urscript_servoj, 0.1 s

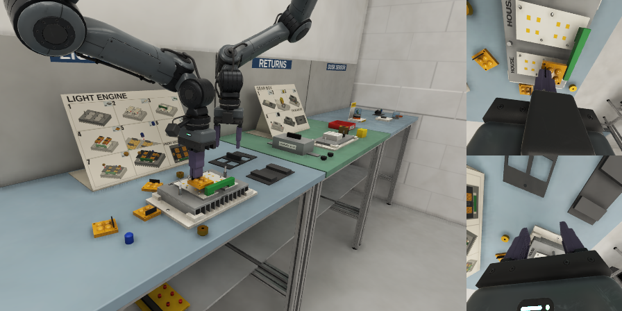R joints 47 41 -97 104 -59 -38 18, 292 -184 115, 0 0 -100, -81 -59 0, 61. L joints 36 19 -95 98 -70 -53 71, 202 36 97, 0 0 -100, -100 1 0, 1. Torso joints 742. Base. Camera -316 488 381, 62 -72 -32, -74 -67 5
servoj([0.8286, 0.7238, -1.6957, 1.8141, -1.0377, -0.6671, 0.3064]) # right
rq_move(90) # right
servoj([0.6225, 0.3296, -1.6533, 1.7044, -1.2246, -0.9324, 1.2336]) # left
rq_move(251) # left
set_torso([0.742])
set_base([0.000, 0.000, 0.0000])

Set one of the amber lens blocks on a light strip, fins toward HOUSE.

servoj([0.6185, 0.3330, -1.6600, 1.6935, -1.1955, -0.9320, 1.2082]) # left
rq_move(255) # left
set_base([0.000, 0.000, 0.0003])
